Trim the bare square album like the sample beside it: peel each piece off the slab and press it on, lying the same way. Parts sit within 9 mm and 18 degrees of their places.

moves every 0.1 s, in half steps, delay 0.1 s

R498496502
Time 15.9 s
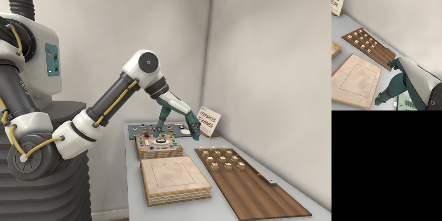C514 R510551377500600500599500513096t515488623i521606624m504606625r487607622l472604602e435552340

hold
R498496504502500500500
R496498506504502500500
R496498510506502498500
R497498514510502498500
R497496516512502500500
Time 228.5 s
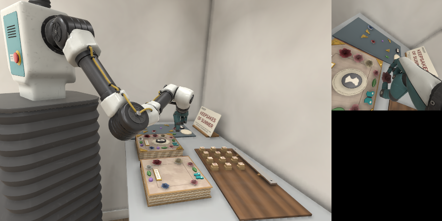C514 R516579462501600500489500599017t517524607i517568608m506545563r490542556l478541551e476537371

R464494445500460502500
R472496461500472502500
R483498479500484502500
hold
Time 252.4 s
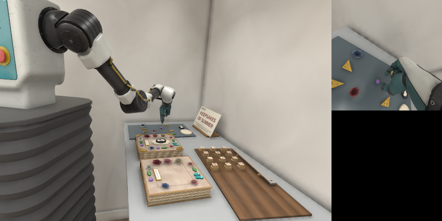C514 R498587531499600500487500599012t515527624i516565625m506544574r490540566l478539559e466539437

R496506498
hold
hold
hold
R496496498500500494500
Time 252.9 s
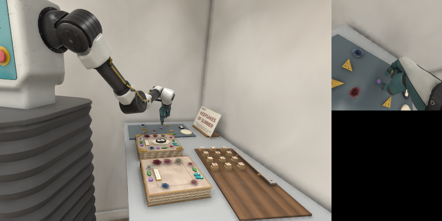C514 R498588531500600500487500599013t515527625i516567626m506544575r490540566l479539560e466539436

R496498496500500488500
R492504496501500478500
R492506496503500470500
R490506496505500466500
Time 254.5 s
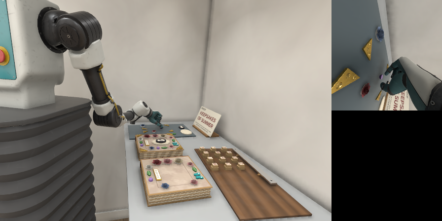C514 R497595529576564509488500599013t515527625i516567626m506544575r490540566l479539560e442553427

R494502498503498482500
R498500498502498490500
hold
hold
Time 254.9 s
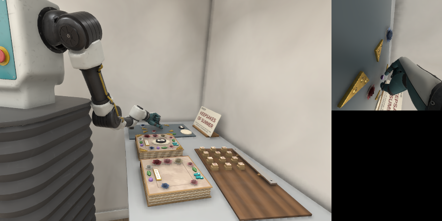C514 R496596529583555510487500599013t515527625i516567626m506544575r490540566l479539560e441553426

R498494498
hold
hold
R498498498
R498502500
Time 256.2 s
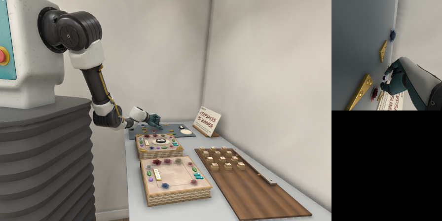C514 R496598529583555511487500599013t515527625i515567626m506544575r490540566l479539560e442553426

R498496498
hold
Ri499499499
hold
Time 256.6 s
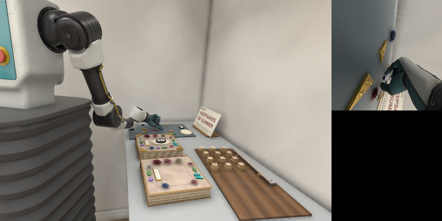C514 R496598529583555510487500599013t515527625i515567626m506544575r490540566l479539560e442553426

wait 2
R498494500
R498494502t500506500i500497501
hold
Ri500496500
Rt500506500i501493500
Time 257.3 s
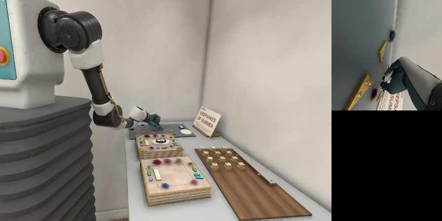C514 R496598530583555510487501599007t515532625i515563626m506544575r490540566l479539560e442553426

Rt500505500
Rt500502500i500498500
Rt501505498i501495498m500500499r500500499l500500499
Rt501508497i501492497m500500497r500500497l500500497
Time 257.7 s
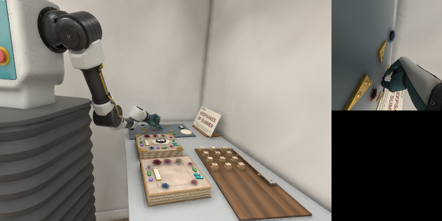C514 R496598530583555510487500599003t515534625i515561626m506544575r490540566l479539560e442553426

Ri501493497
Rt500510498i501491498m500500497r500500497
Rm500500497r500500497l501500498
Rm500500497l501501498
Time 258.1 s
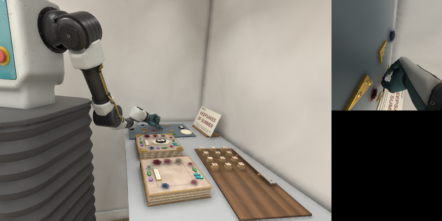C514 R496598530583555510487500599002t515535625i516560625m506544572r490540563l479539557e442553426

Rt501509497m500500497r500500497l501501498
Rm500500497r500500497l500500498
R498492498
R498484498m500500497r500501498l500501498
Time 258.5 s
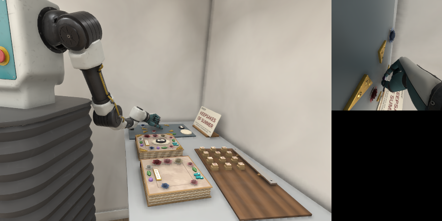C514 R496598530583555510487500599002t515535625i515560626m506544568r490540560l479540554e442553426

R498470496500502506500
R498456494500502512500
R497444486499504518500
R493444472497508526500m500500499r500501499
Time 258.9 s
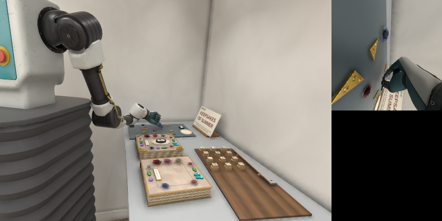C514 R497593529581558510488500599002t515535625i515560626m507544566r490541558l479541552e441553426

R491454464497510532500
R490464462497510532500
R492474462497510530500
R490478460497510530500
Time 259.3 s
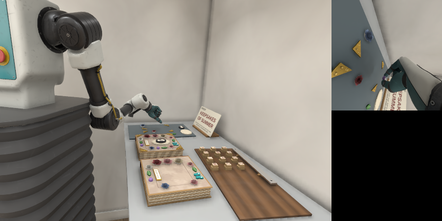C514 R495584522566575504494499600002t515535625i515560626m507544565r490542558l479541552e441555422

R490482458499512530500
R490482456499514530500
R490484452499514530500
R490484450501514528500
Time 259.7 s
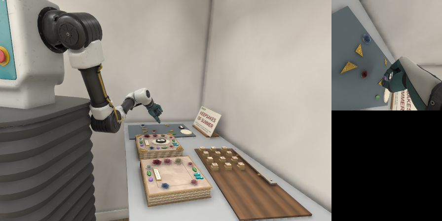C514 R492582514549587499503500600002t515535625i515560626m507544565r490542557l479541552e444557417

R490486448501514528500
R490486446501516528500
R488488444503516528500
R486490441503518528500
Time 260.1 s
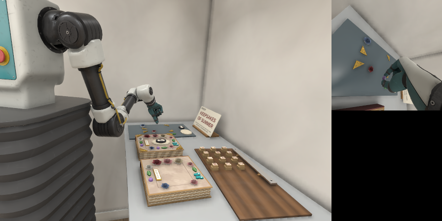C514 R490580504533594496512500599002t515535625i515560626m507544565r490542557l479541552e448558411

R486490439505518526500
R487492434505520526500
R487494434505520526500
R488496438505518524500
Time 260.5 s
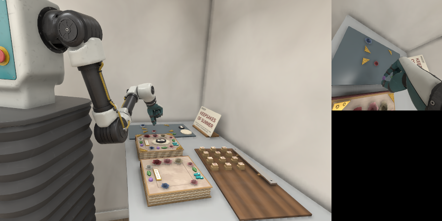C514 R487579490512599497526500597002t515535625i515560626m507544565r490542557l479541552e456559395

R488496448505514518500t502508498r499501500
R489498464504510512500
R491496480502506506500
hold
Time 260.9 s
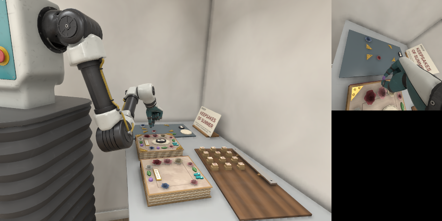C514 R484579481501600500535500594003t516534625i515560626m507544565r490542558l479541552e461558385

hold
hold
hold
hold
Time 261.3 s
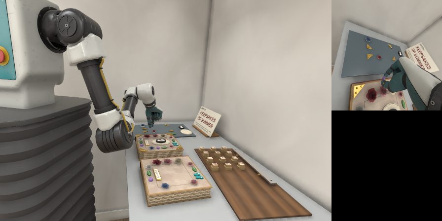C514 R484579481500600500535500594003t516534625i515560626m507544565r490542558l479541552e461558384

R498498500
hold
R498500502
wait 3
B500500498
B500500491
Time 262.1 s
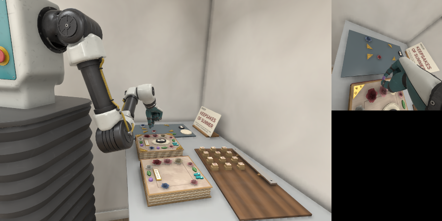C514 R484579481501600500535500594003t516534625i515560626m507544565r490542558l479541552e461558385

B501501481
B501501470
B502502460
Rt500508498i502491497 B502502451
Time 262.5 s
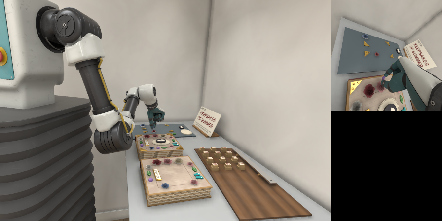C514 R489579475501600500541500591003t516534625i515560626m507544565r490542558l479541552e460558380

B502503443
B502503435
B503503428
B503503423
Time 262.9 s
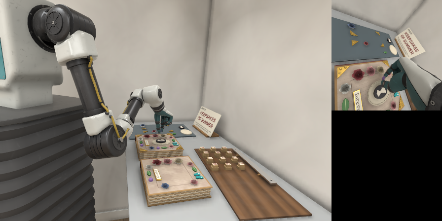C514 R499579461500600500554500584003t515534625i516559626m507544565r490542558l479541552e457558372

B503503420
B503503418
B504503416
B504504415
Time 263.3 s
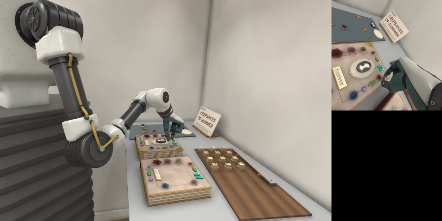C514 R511579436500600500571500570003t515534625i516559626m507544565r490542558l479541552e449558358

B503504417
B503503419
B503503424
B503503428
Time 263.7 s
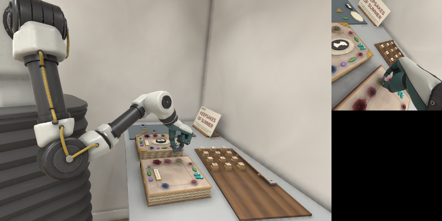C514 R516579408500600500586500551003t515534625i516559626m507544565r490542558l479541552e438558347

B502502436
B502502444
B502502452
B502502460
